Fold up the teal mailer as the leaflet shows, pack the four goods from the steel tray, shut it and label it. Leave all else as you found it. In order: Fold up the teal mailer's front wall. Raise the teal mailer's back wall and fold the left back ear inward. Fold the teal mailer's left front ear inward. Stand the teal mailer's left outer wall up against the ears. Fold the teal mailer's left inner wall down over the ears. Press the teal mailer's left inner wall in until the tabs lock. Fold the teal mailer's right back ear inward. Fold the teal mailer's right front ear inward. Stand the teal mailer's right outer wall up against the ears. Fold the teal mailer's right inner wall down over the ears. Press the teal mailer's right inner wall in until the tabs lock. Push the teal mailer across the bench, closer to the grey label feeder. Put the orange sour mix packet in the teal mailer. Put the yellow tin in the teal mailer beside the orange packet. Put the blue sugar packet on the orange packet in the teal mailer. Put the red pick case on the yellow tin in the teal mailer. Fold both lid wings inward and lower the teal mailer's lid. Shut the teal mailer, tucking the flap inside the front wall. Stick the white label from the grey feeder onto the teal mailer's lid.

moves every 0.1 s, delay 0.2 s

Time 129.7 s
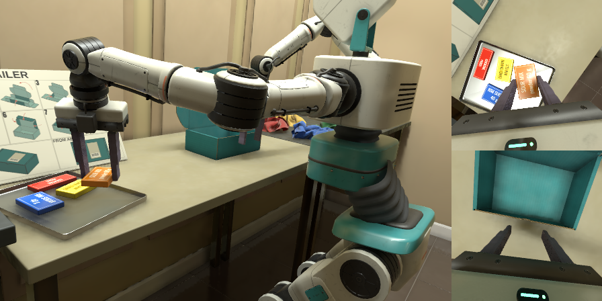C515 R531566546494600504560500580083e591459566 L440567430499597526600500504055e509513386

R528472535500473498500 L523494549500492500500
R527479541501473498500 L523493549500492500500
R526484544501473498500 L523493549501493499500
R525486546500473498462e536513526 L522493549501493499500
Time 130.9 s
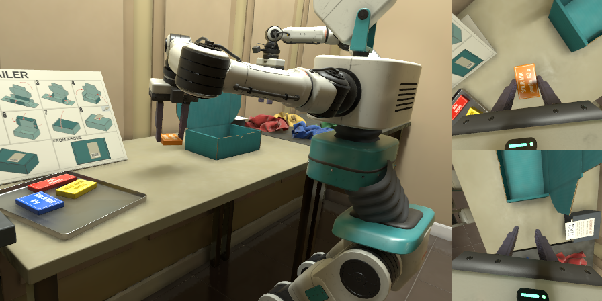C515 R543536603499600499440500580045e619470597 L468558498490597523592500540055e491503409

R488491519501488500500 L523494548501492500500e489483547
L525495548500492500500e492483548
L528497546500492500500e496484549
R499500500 L530499545501492500500e499487548
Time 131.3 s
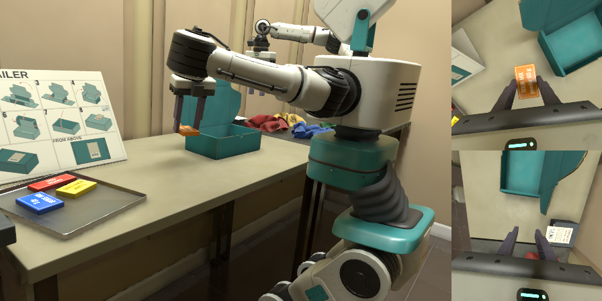C515 R538532612500600499426500567045e611473596 L478555519487597521587501550055e485496430

L531499544501492500500e503488550
L532500544501493500500
L532500544501493500500
L532500543501492500500
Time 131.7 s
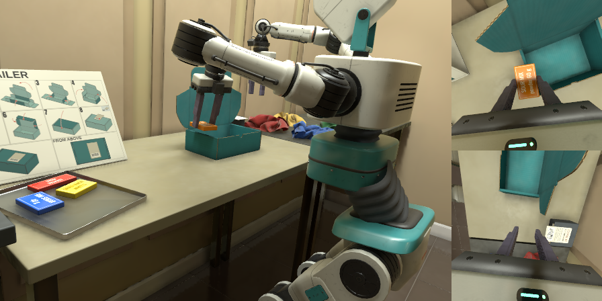C515 R537532612500600500426500567045e611473596 L491555539484597520580501560055e486490452

L532500543501492500500
L532501543501493500500
L532504543500493500500
L529510541501493500500
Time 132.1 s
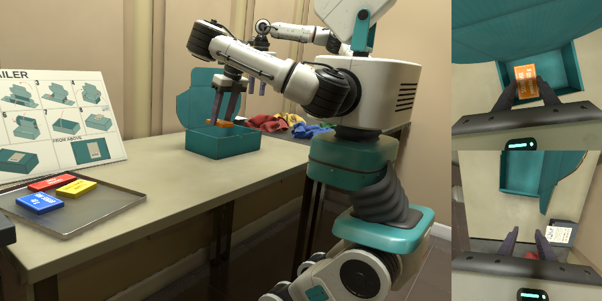C515 R537532612500600500426500567045e611473596 L505555559482597518572501569055e493488476

L518527528501495500500e517510530
L506543513
L500544504
L499537501
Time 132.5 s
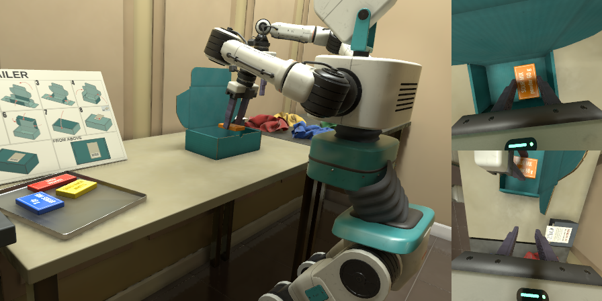C515 R537532612499600500426499567045e611473596 L513567572481597516567501575055e500493491

L499527500
L499519500501500500511
L499509500
hold
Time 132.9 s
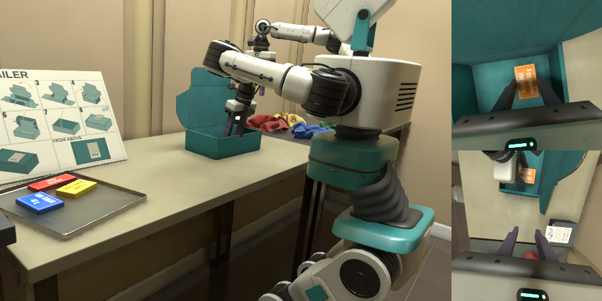C515 R537532612500600500426500567045e611473596 L513580572481597517567500574055e499499492

hold
hold
L500500500
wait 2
L502487499
L503472497
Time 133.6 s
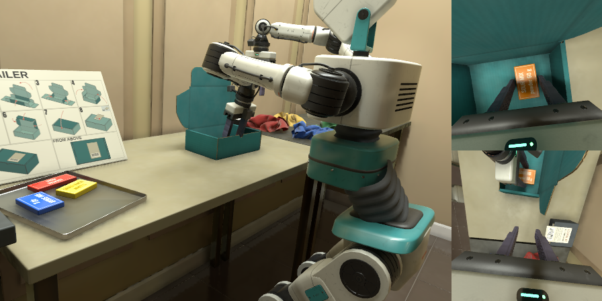C515 R537532612500600500426500567045e611473596 L513580572481597517567500574066e499500492

L504459494
L503454490499501500500
L492462478498504499500
L480476465497508498500
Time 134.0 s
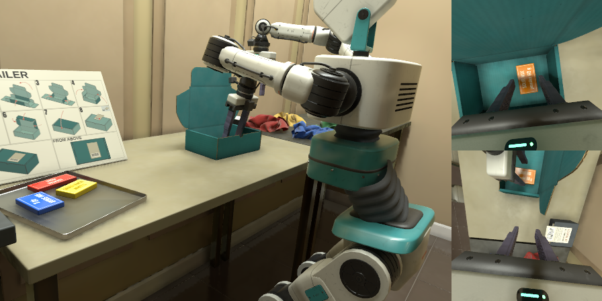C515 R537532612500600500426500567045e611473596 L514567570481597518567500574066e499492488

L473488457496510497500
L471495455496511497500
L471498455496511497500e481502453
L470499455496511497500
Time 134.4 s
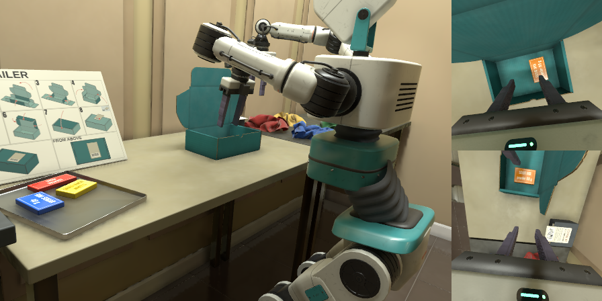C515 R537532612499600500426500567045e611473596 L506557554486598516576500565066e490490470

L469499455496511498500
L469500455496510498500
L468502457495510498500
L466503458495511499500
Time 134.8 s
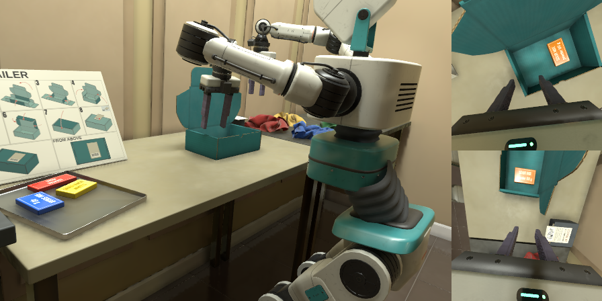C515 R537532612499600500426500567045e611473596 L493556534492599513586500552066e485492449

L466504458495511500500
L466505458495510500500e501506469
L466506458495510500500e503504470
L466505458495511500500
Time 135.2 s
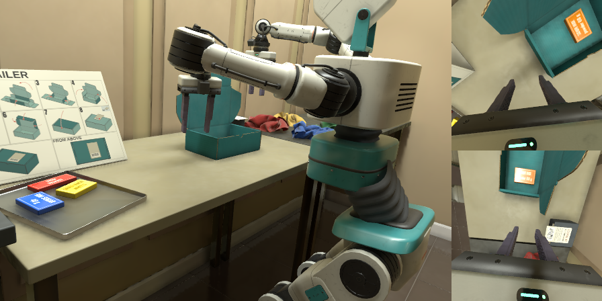C515 R537532612499600500426500567045e611473596 L479558515496600508593501537066e485496433

L466505458495511500500
L466506459495511500500
L466505459495511500500
L466505458495510500500
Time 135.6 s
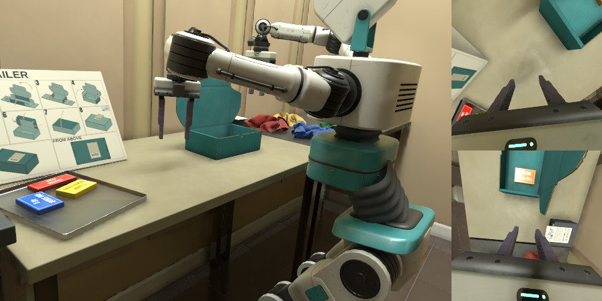C515 R537532612499600500426500567045e611473596 L464560496497600502598502521066e487500421

L466505458495510500500
L466505458495511500500
L466505459496511500500e504501489
L465505459496511501500
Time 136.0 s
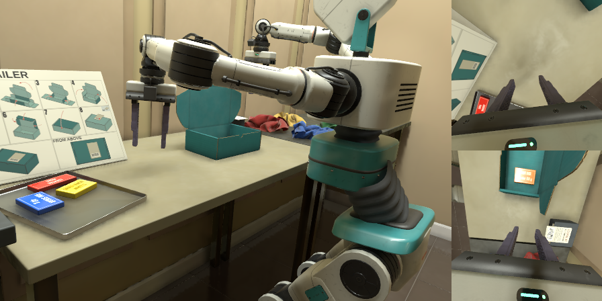C515 R537532612499600500426500567045e611473596 L450562477498600495600502505066e489503415

L465504458495511501500
L466505458495511500500
L466505459495511500500
L467505460495511500500
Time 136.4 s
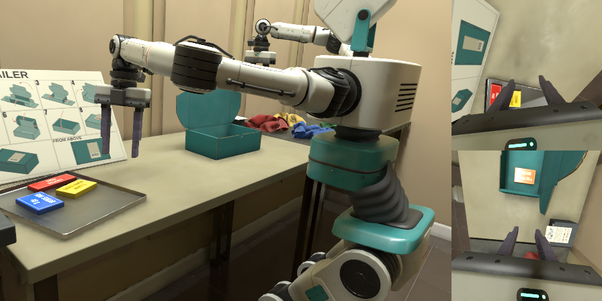C515 R537532612499600500426500567045e611473596 L435564458497599489599502488066e490504412

L472504466496509501500
L479503475497507501500
L489502487
hold
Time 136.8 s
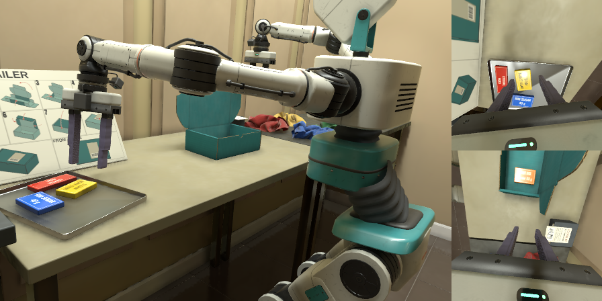C515 R537532612499600500426500567045e611473596 L423566441496599484597500474066e489505412

hold
hold
L499512500
L498525500
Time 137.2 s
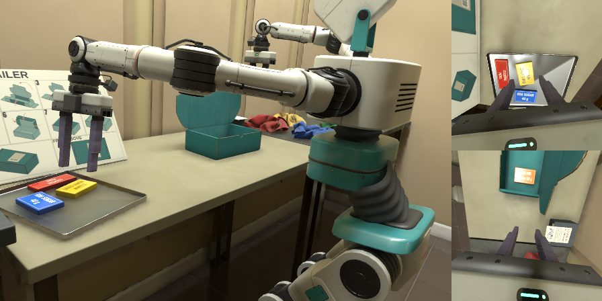C515 R537532612499600500426500567045e611473596 L421567439495598483596500472066e489505413

L499530500
L500527500
L501516500
hold
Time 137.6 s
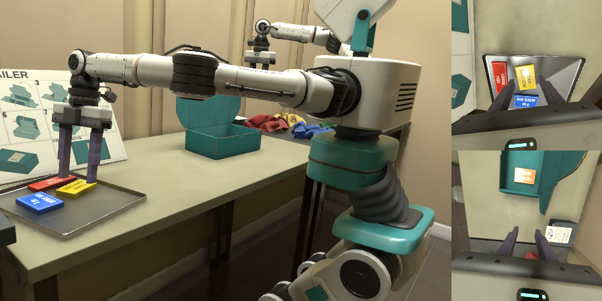C515 R537532612500600500426500567045e611473596 L421577439495598483596500472066e489508413

L500500501
L500500500500500500497
hold
L500500500
hold
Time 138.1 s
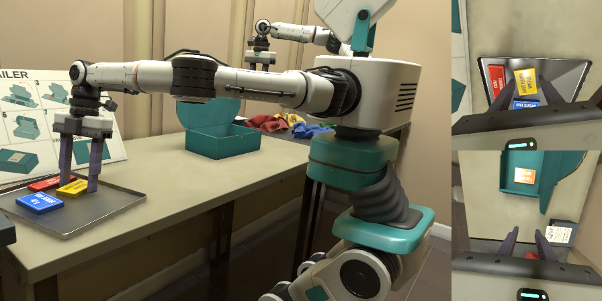C515 R537532612500600500426500567045e611473596 L421580439495598483596500472066e489509413

L500500500500500500497
hold
L500500500500500500497
hold
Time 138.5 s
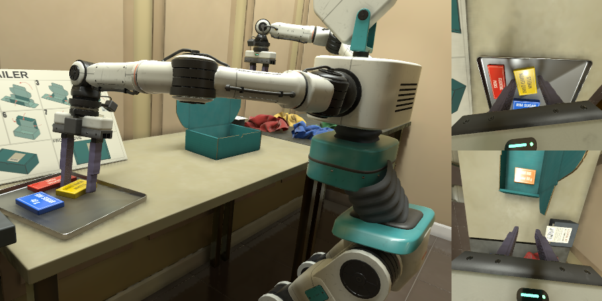C515 R537532612500600500426500567045e611473596 L421580439495598483596500472060e489509413

L500500500500500500497
hold
L500500500500500500497
hold
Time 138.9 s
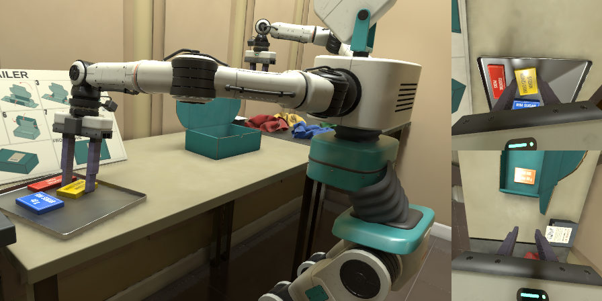C515 R537532612500600500426500567045e611473596 L421580439495598483596500472054e489509413

L500500500500500500497
hold
L500498500
L500490500e500492501
L500481501e500491501
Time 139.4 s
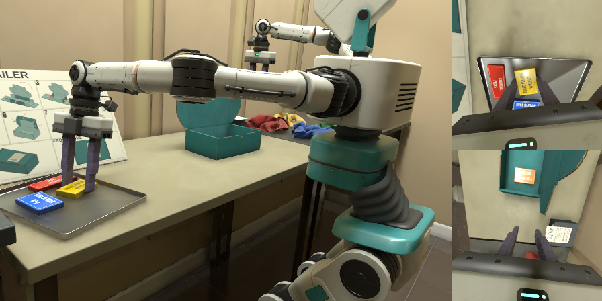C515 R537532612500600500426500567045e611473596 L421580439495598483596500472052e489509413

L500472501
L500470500
L500481499
L500494500
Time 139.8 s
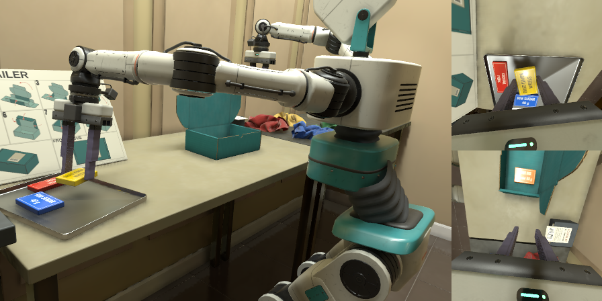C515 R537532612500600500426500567045e611473596 L421569439495598483596500472052e489505413

hold
hold
L509498511500506500500
L519496524500513500500
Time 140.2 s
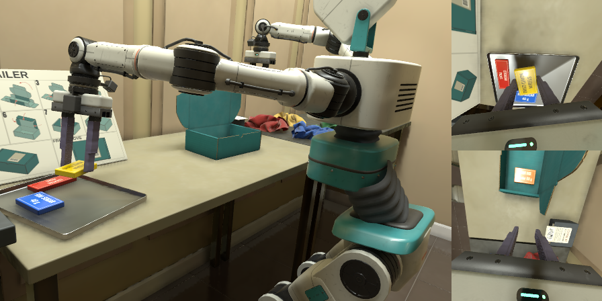C515 R537532612500600500426500567045e611473596 L421567439495598483596500472052e489504413

L526494534500518500500
L530493540500521500500
L532493543500522499500
L533493543500522499500
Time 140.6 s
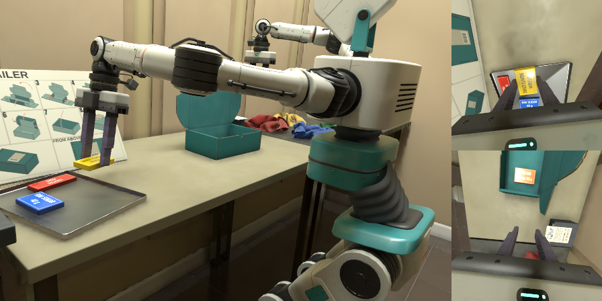C515 R537532612500600500426500567045e611473596 L431565453490598485586500449052e490504411

L533494543500523499500e497494509
L533493543500523499500e497490511
L533493543501522499500
L533494543501522499500
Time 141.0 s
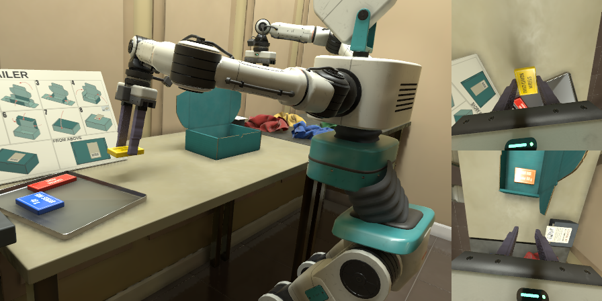C515 R537532612500600500426500567045e611473596 L445562473486598488563500423052e489501414

L532493543500522499500
L532493543500522500500
L533493543500523500500
L532493543500523499500
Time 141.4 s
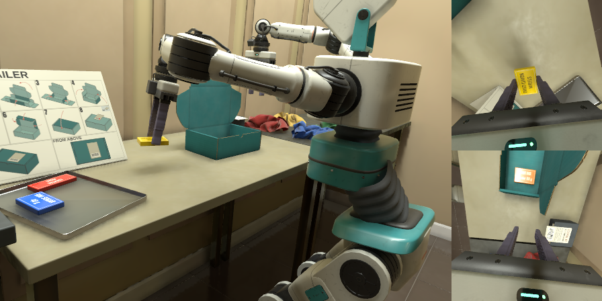C515 R537532612500600500426500567045e611473596 L458559492483598493534499406052e486498424

L532493543501522499500e498488530
L533494543501522499500
L532494543500522500500
L531496544500522500500
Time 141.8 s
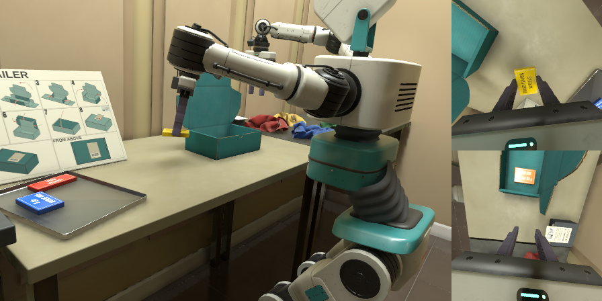C515 R537532612500600500426500567045e611473596 L472556512483598500499499400052e485494437

L530498545501523499500
L529500546501523499500
L528501546500522500500
L529502546500522500500
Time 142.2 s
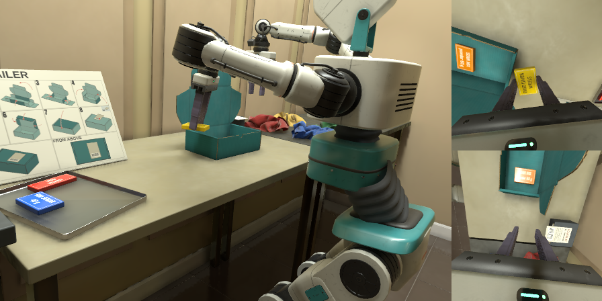C515 R537532612500600500426500567045e611473596 L485555532484599505465499406052e485493454

L528504545501523500500e511500537
L526510541501522500500e511503533
L516528527501514500500e506513523
L505544513e500521511
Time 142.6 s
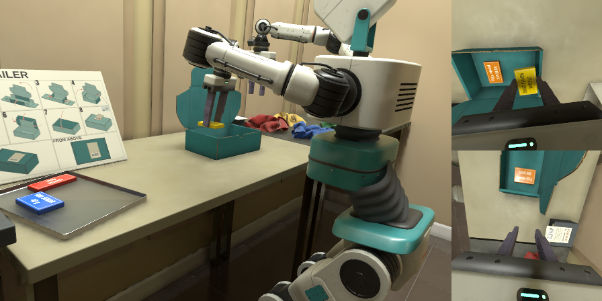C515 R537532612500600500426500567045e611473596 L497557552487599510436499423052e489493472

L499545504e497521503
L499537501
L499526500
L499518500500500500511
